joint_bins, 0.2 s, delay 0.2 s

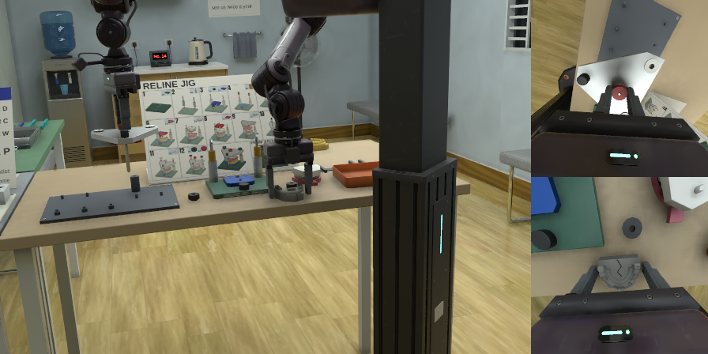R joints 56 8 -121 96 -56 -37 34, 211 -2 15, -1 0 -100, -61 -79 0, 81. L joints 93 40 -117 89 -65 3 25, 511 235 197, 0 0 -100, 92 -39 0, 26. Torso joints 897. Base. Camera -602 1089 413, 61 -75 -26, -78 -62 -5

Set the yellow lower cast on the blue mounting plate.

134 129 129 138 121 129 138 200 128 128 128 128 128 128 128 1 127 128 128 128
